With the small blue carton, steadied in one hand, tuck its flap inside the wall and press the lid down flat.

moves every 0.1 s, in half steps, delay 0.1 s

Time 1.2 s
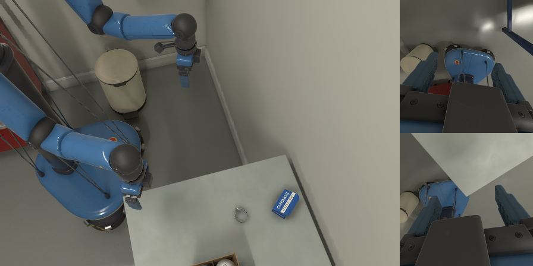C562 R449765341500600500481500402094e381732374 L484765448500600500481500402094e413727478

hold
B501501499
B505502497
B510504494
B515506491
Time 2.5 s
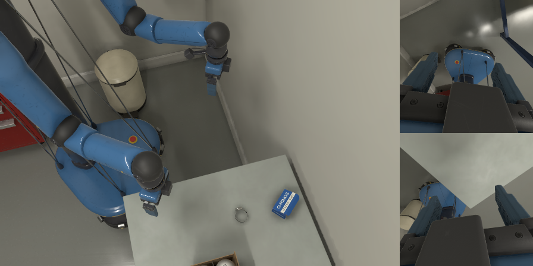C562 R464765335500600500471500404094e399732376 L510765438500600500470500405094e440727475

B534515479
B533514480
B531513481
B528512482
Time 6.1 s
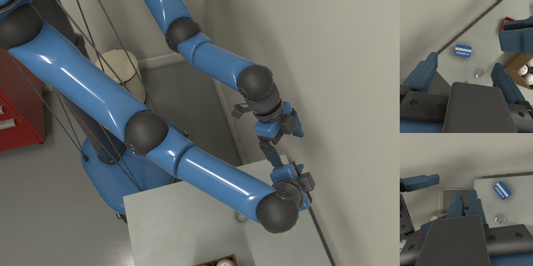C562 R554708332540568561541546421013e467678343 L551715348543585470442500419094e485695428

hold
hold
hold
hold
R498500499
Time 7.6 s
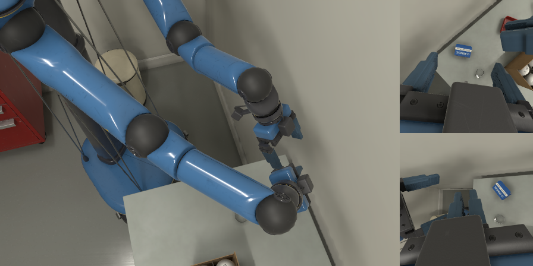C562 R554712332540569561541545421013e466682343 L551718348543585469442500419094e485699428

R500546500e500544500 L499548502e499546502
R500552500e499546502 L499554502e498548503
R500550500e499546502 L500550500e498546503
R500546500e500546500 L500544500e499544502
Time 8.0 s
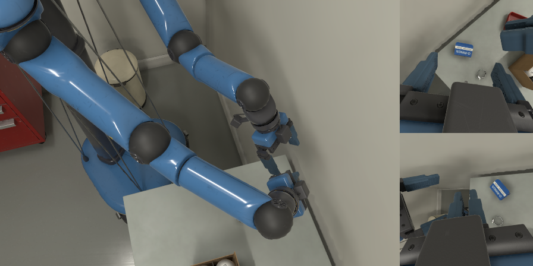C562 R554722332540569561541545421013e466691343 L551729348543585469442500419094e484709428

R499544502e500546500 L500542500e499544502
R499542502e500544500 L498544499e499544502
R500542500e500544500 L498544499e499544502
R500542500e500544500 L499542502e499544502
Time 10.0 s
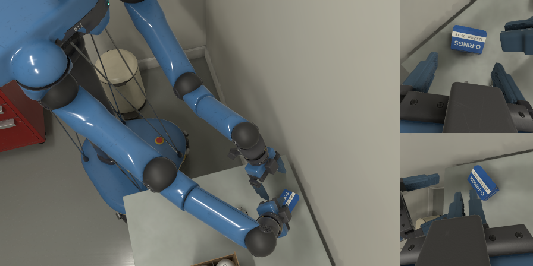C562 R554772332540569561541546421013e466740343 L551778348543585469442500419094e484758428

R499526502e500536500 L500524500e501534498
R500516500e500522500 L500518500e499520502
R500506500
R499502502
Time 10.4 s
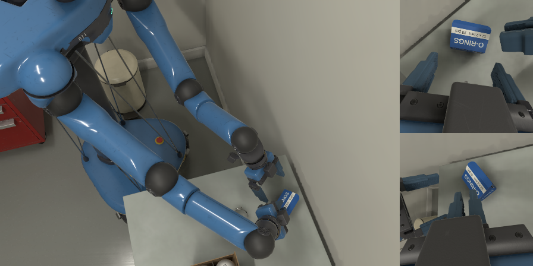C562 R554778332540569561541546421013e466748343 L551784348543585469442500419094e485765428

hold
hold
hold
R501504498500500497500 L510524490
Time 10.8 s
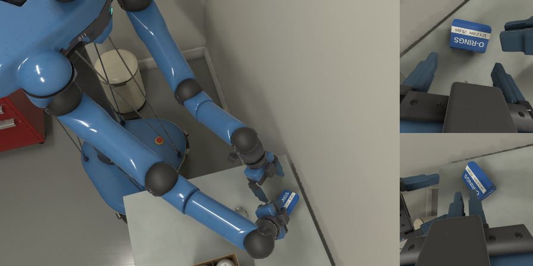C562 R554778332540569561541546421013e466748343 L551784348543585469442500419094e485765428

R501506496501502496500 L519546482
R501506496504502495500 L523554480498502499500
R501504498504502495500 L524548481
R501504498 L522540484
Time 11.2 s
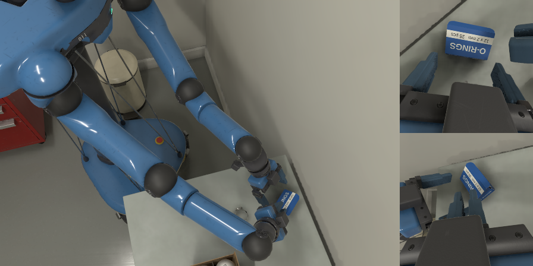C562 R554779331543566561542545421013e466749343 L555794345543585469441500419094e486763427

R498504499 L517532488
R498502499 L512524491
R500502500 L508514496
L504508498
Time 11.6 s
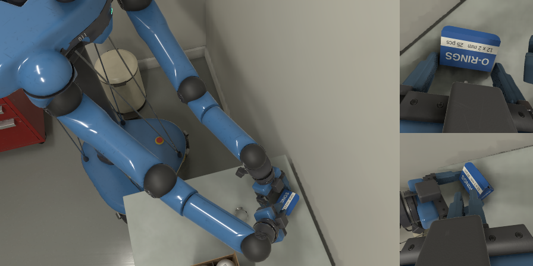C562 R554780330544566561542545421013e465749343 L558801342543585469441500419094e488759426

hold
hold
L499498502500500500484
hold
hold
L500500500
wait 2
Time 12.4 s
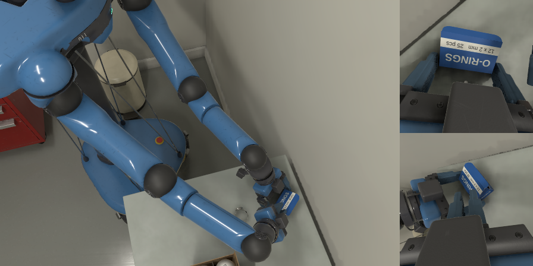C562 R555780331544566561542545421013e465749343 L559801342543585469441500419094e488759426

hold
hold
hold
hold
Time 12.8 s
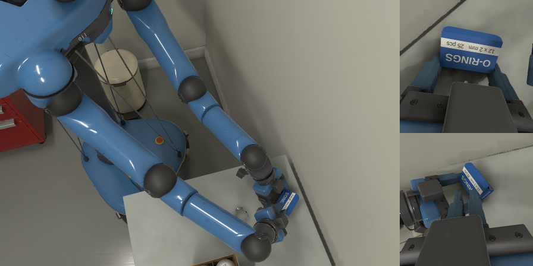C562 R555780331544566561542545421013e465749343 L559801342543585469441500419080e488759426

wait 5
R500498503
hold
hold
hold
R500500500 L494496508500512500500
R500502503 L488492516502524501500
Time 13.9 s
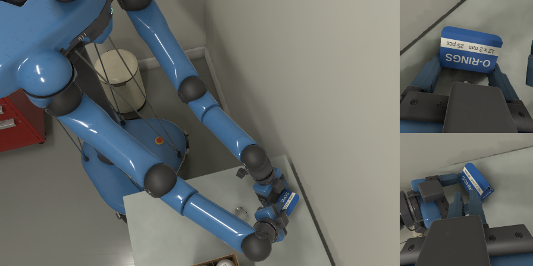C562 R555780331544566561542545421013e465749343 L558801342543585468440500420080e488760427

R501506508499500502500 L486494522500528500500
R505512514 L484496521500530500500
R508516519 L486500522500530500500
R510520523 L487500520500530500500
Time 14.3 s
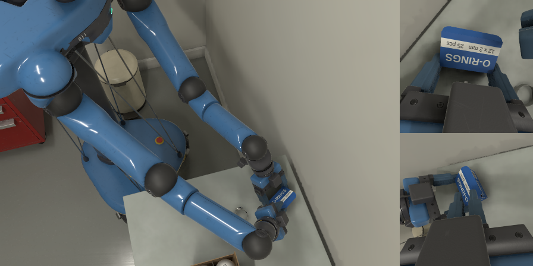C562 R555782332543567561542545421013e466750344 L556800346536585461426500433080e488767431

R514524528 L486504519500530500500
R514524531 L486506519500528500500
R510516520 L492502511500516500500
hold
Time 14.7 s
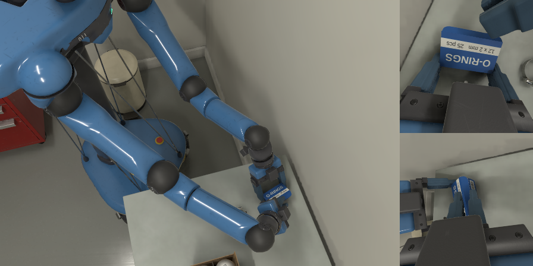C562 R558787338543567561542545421013e467753347 L553801350526585454413500451080e488772437

R500498500
L498500499500500500500
R499500502
R496502509501498498500
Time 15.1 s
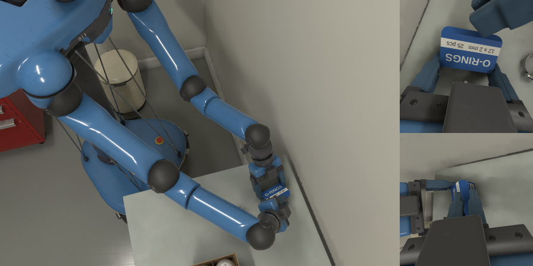C562 R559788339543566561542545421013e467753348 L552801350525585453412500453080e488772437

R492506517
R491510516
R492512511
R494510508
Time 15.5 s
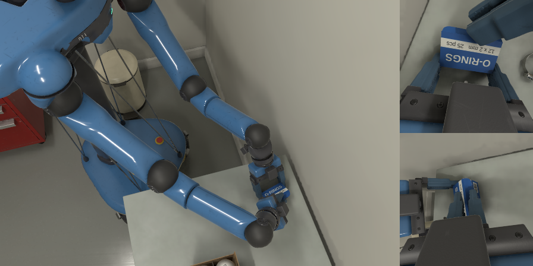C562 R557789342543566562542545422013e465757349 L552801351525585453412500453080e488773437

R498508506
R500508503
R499510502
R498508499
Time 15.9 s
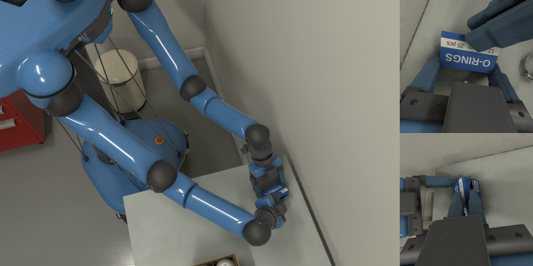C562 R557791343543566562543545422013e465759350 L552801351525585453412500453080e488773437

R500508497
R501506496
R503504492
R505504494
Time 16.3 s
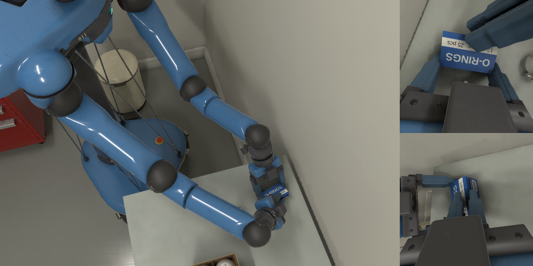C562 R557793342543566562543546422013e465758349 L552801350525585453412500453080e488772437

R504504495
R502508497
R501510498
R500508500
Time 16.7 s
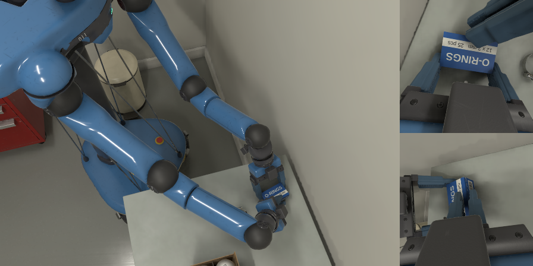C562 R558794341543566562543546422013e466757349 L552801351525585453412500453080e488772437

R500508500
hold
R499502502
R500490497
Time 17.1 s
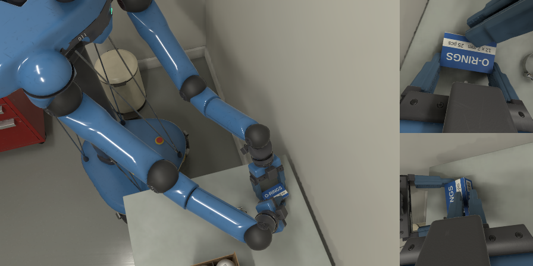C562 R558795341543566562543546422013e466756349 L552801351525585453412500453080e488772437

R502476494
R503460490
R501456486
R500472490
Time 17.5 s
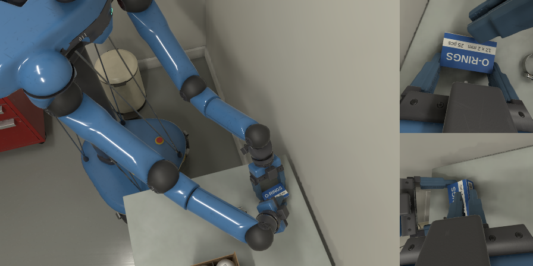C562 R558790339543566562543545422013e466754348 L552801350525585453412500453080e488772437

hold
hold
hold
hold
L499498502500500500514
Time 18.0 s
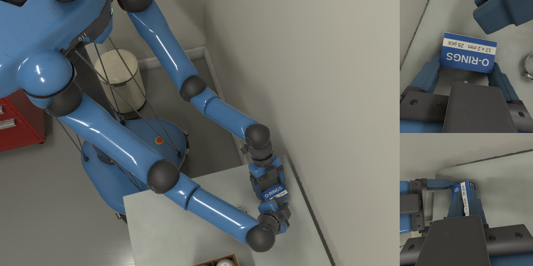C562 R558787338543566562543545422013e467752347 L552801351525585453412500453080e488773437

R498498499
L500500500
hold
hold
hold
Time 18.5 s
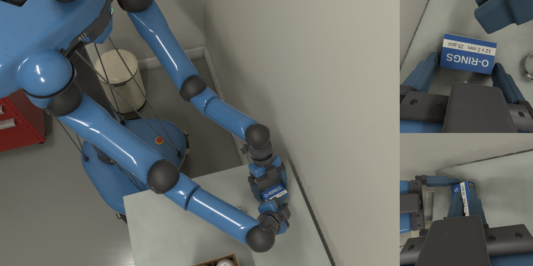C562 R558787338543566562543545422013e467752347 L552801351525585453412500453094e488773437

R495490496 L498488506
R490476487 L492468514
R484462478 L488444523
R480450473 L483422530
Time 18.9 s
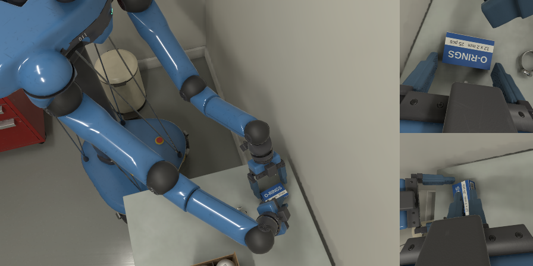C562 R557783336543566562543545422013e466752346 L551796353525585453412500453094e488773438

R479452474 L482418531
R484460478 L484430528
R491474486 L490452520
L496478509
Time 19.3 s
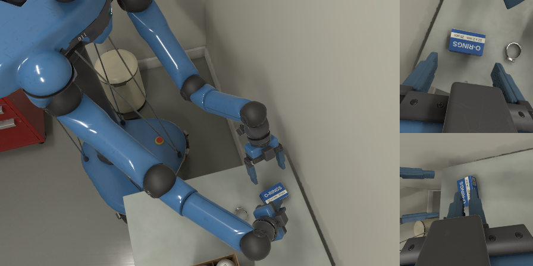C562 R553774330543566561543545422013e465749342 L548780359526584453412500453094e489773438

hold
hold
hold
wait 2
L498498499
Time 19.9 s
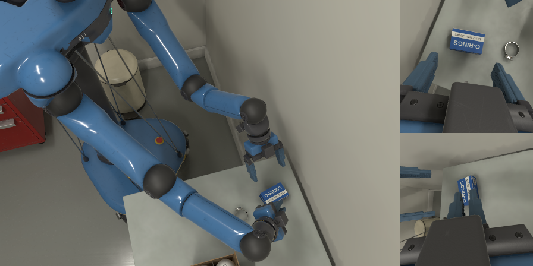C562 R553774330543566562543545422013e465749342 L548779359525585453412500453094e489772438

hold
hold
L499498502
hold
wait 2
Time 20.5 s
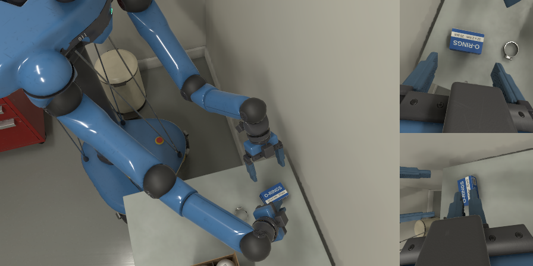C562 R553774330543566562543545422013e465749342 L547778359525585453412500453094e489772438

L500500500
hold
hold
hold
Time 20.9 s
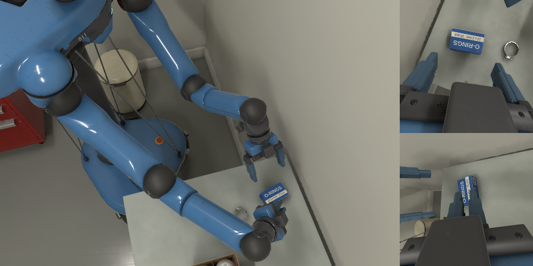C562 R553774330543566562543545422013e465749342 L548779359525585453412500453094e489772438

hold
hold
hold
hold
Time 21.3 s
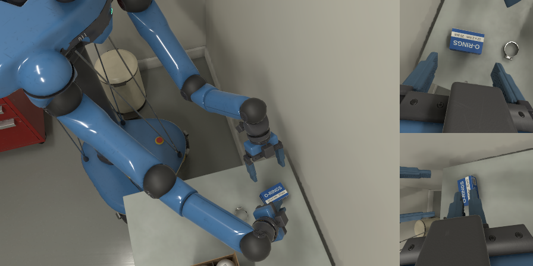C562 R553774330543566562543545422013e465749342 L548779359525585453412500453094e489772438

done
